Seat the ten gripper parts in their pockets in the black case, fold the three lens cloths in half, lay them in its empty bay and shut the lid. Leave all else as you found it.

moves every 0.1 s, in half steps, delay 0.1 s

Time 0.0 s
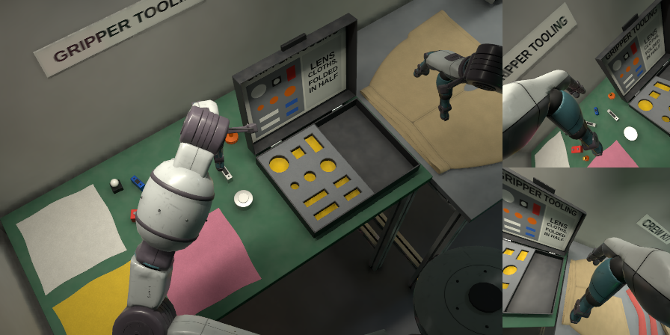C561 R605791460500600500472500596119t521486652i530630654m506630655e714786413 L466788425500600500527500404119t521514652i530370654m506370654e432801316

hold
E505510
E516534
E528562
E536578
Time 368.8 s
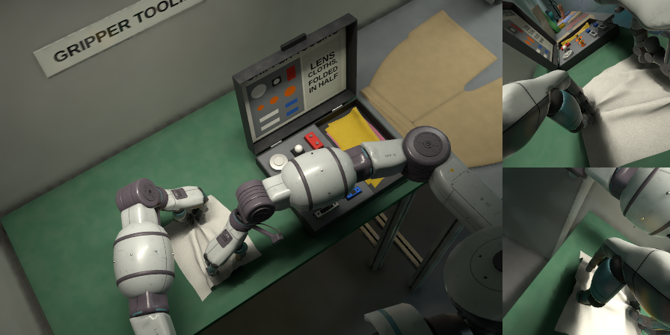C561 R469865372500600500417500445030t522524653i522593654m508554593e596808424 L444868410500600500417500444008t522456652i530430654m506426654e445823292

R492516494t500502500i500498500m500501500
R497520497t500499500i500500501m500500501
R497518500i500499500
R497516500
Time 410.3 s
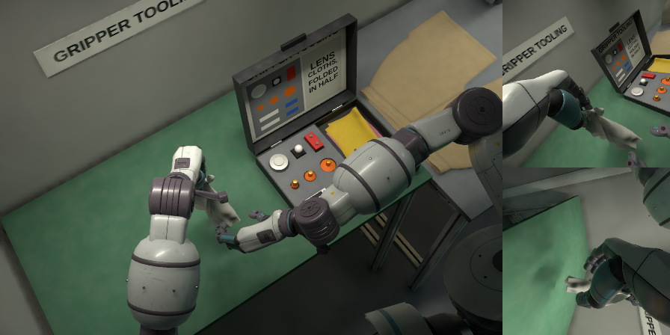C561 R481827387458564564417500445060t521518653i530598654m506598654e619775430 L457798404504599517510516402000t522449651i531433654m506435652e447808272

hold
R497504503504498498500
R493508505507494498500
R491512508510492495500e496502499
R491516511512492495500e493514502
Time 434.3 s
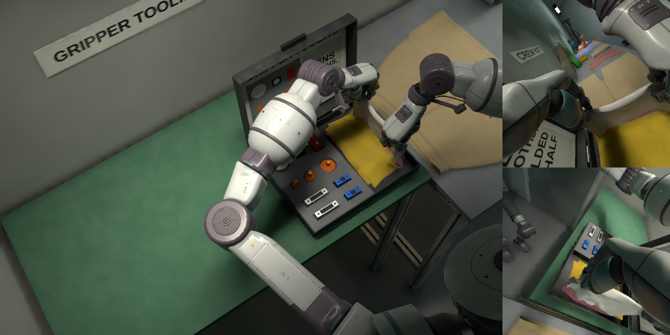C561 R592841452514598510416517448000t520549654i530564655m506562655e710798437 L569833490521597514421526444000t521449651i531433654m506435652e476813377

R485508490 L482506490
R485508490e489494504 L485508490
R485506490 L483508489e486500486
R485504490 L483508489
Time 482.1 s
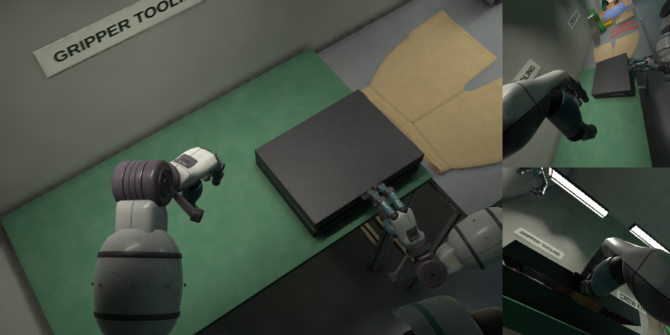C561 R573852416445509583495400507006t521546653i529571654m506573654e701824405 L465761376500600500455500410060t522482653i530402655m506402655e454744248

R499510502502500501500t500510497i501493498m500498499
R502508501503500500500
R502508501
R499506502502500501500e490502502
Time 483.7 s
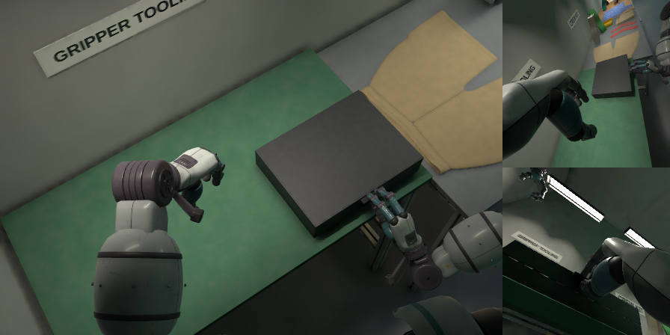C561 R573856416444503583498400502006t521546653i531572655m505573654e699827404 L465762376500600500455500410060t522482653i530402655m506402655e454745248

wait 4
Rt501508498i499493498
Rt500504499i500497499m500499500
Rt500500499i500501500m500501500
R499502502t500500499
Rt500499500i500501500m500501500
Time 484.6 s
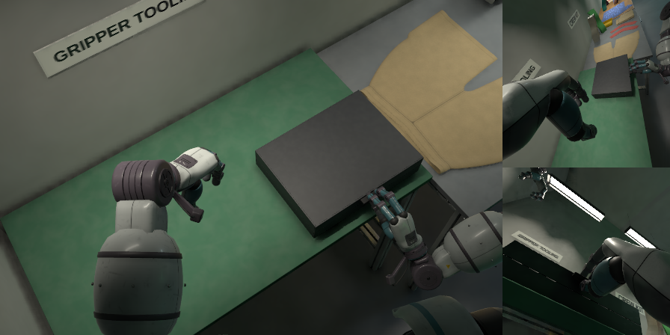C561 R573856416444504583498400503008t521545653i531573655m505574654e699827404 L465761376500600500455500410060t522482653i530402655m506402655e454745248

Ri500501500m500501500
Rt500498500i500502500m500502500
Rt500494500i500506500m500506500
Rt500490500i500510499m500510500
Rt500488501i499511500m500512501
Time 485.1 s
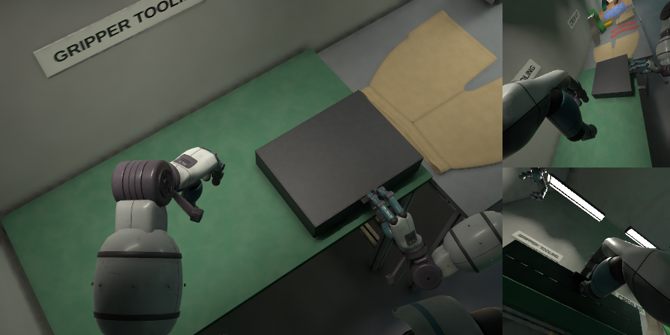C561 R573856416444504583498400503016t521541653i531577655m505578654e699827404 L465762376500600500455500410060t522482653i530402655m506402655e454745248

Rt500488501i499510500m500512501
Rt500488500i500510500m500511500
Rt500488500i500510500m500511500
Rt500490500i500509500m500509500
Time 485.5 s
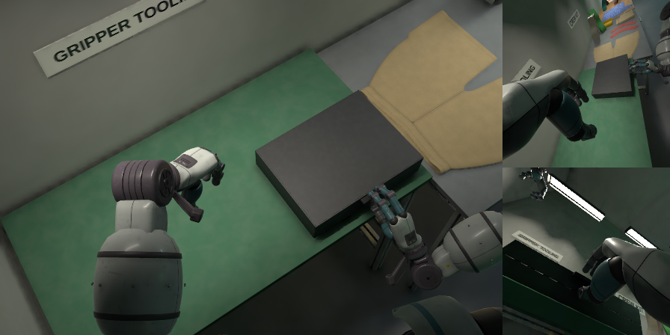C561 R573856416444504583498400503049t521524653i530592655m505595654e699827404 L465762376500600500455500410060t522482653i530402655m506402655e454745248

Rm500505500
Rm500501500
hold
hold
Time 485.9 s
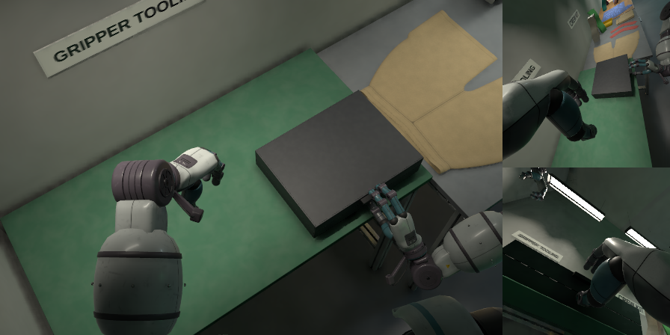C561 R573856416444504583498400503060t521518654i530598655m505599654e699827404 L465762376500600500455500410060t522482653i530402655m506402655e454745248

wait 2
R501500498
R506500490
R512500479
R520498470e520512483
R524498465e534520469
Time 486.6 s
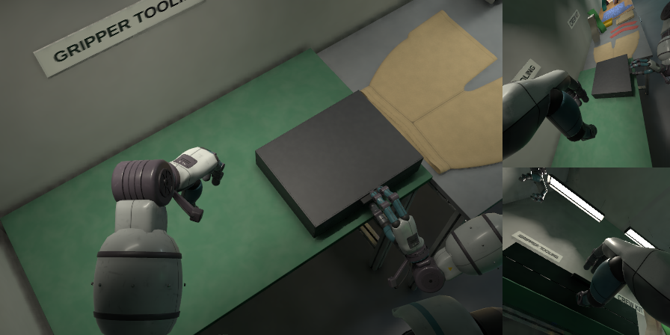C561 R576855411444504583498400503060t521518654i530598655m505599654e701828403 L465762376500600500455500410060t522482653i530402655m506402655e454745248

R528492466497500497500e543514471
R532482475491500495500
R532470480488500493500
R536462486486500491500
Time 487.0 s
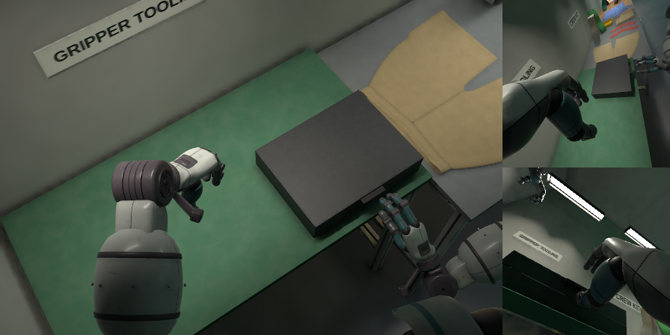C561 R583851406445512583493401510060t521518654i530598655m505599654e711828399 L465761376500600500455500410060t522482653i530402655m506402655e454744248

R536458491485500490500
R533454499486500491500e547460506
R529454503486500491500e543458508
R528456508486500491500e542458506
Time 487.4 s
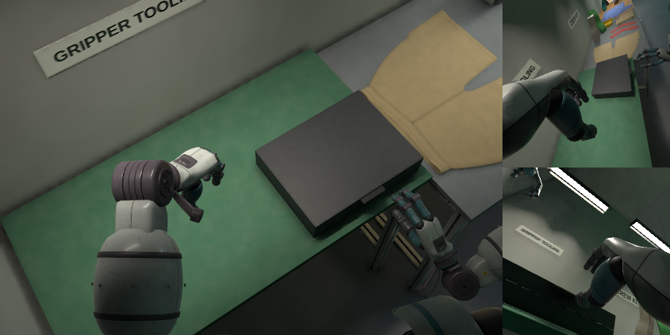C561 R589844405446523581487403519060t521518654i530598655m505599654e722820399 L465761376500600500455500410060t522482653i530402655m506402655e454744248

R526458509486500491500
R525458511488500493500
R527456512488500493500
R525456513486500491500e540452502
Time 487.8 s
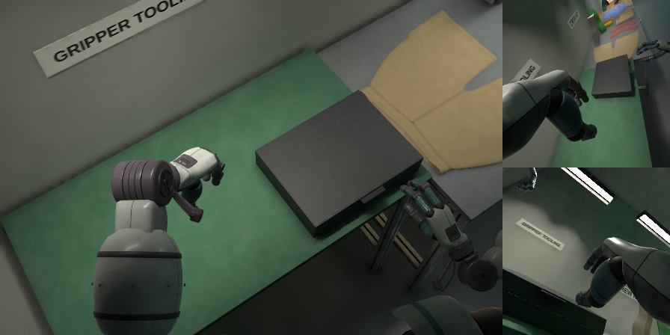C561 R595834408449536578481407530060t521518654i530598655m505599654e731811399 L465762376500600500455500410060t522482653i530402655m506402655e454745248

R524456515486500491500e537448505
R521454518486500491500e536448504
R518460515489500491500e533456501
R514470512492500494500
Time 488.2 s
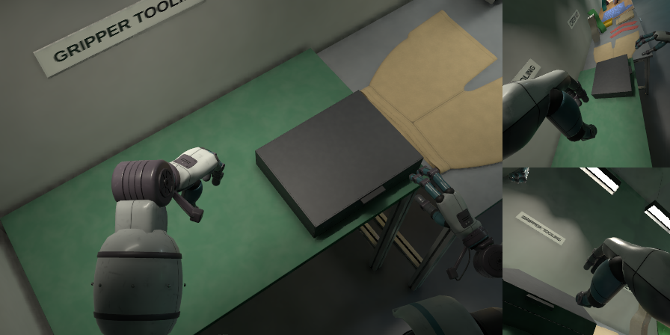C561 R599826411451546574474411538060t521518654i530598655m505599654e738801400 L465762376500600500455500410060t522482653i530402655m506402655e454745248

R508484506
hold
R502498501500500500500
hold
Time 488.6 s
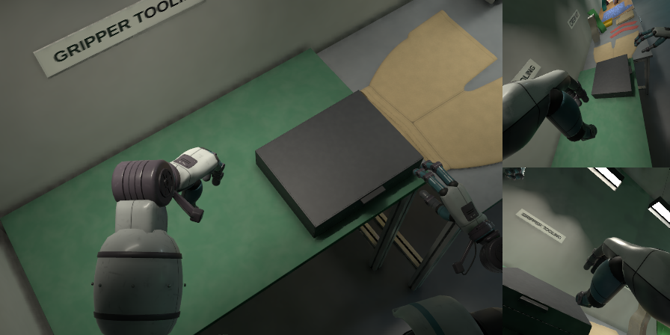C561 R600825412452547574474412539060t521518654i530598655m505599654e740799400 L465762376500600500455500410060t522482653i530402655m506402655e454745248

hold
hold
hold
hold
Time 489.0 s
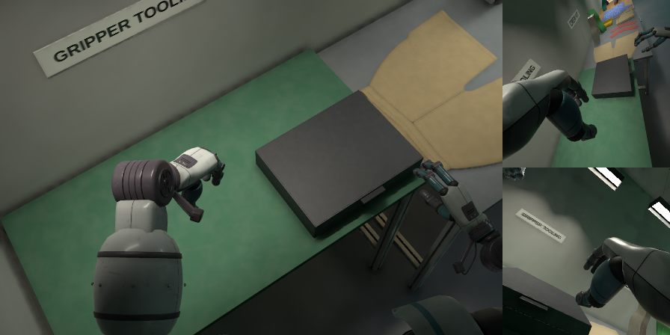C561 R600825412452547574474412539060t521518654i530598655m505599654e740799400 L465761376500600500455500410060t522482653i530402655m506402655e454745248

hold
hold
hold
hold
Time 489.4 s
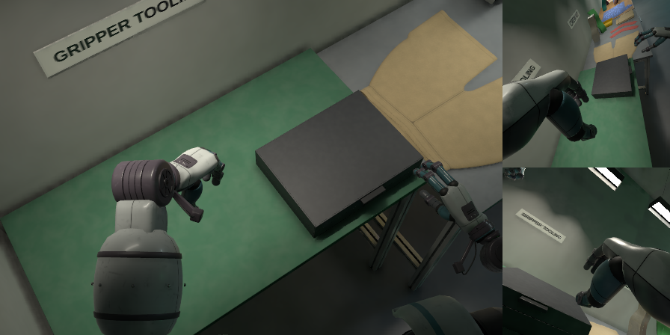C561 R600825412452547574474412539060t521518654i530598655m505599654e740799400 L465762376500600500455500410060t522482653i530402655m506402655e454745248

done
